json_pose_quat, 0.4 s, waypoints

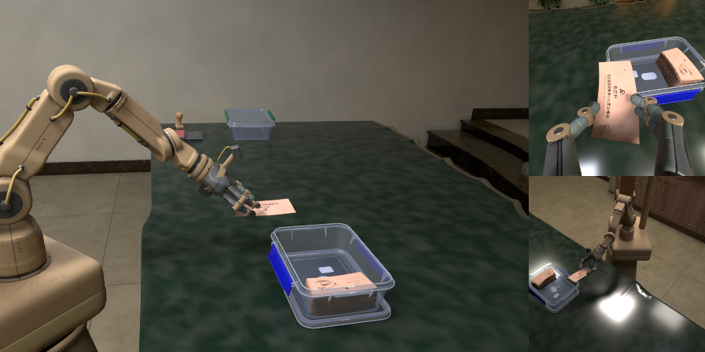R 444 -282 901, 52 -61 -59, -77 -64 -1, 41, tips 0 -29 122, 10 24 122, -10 30 124. Camera -346 -810 1338, 79 50 -36, 55 -84 4
{"arm": {"position": [0.444, -0.282, 0.901], "rotation": [0.185, 0.807, -0.380, 0.412], "gripper": 0.041, "thumb": [0.000, -0.029, 0.122], "index": [0.010, 0.024, 0.122], "middle": [-0.010, 0.030, 0.124]}}

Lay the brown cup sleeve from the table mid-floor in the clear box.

{"arm": {"position": [0.451, -0.375, 0.892], "rotation": [0.134, 0.842, -0.333, 0.403], "gripper": 0.025, "thumb": [0.000, -0.022, 0.121], "index": [0.010, 0.022, 0.122], "middle": [-0.010, 0.022, 0.123]}}
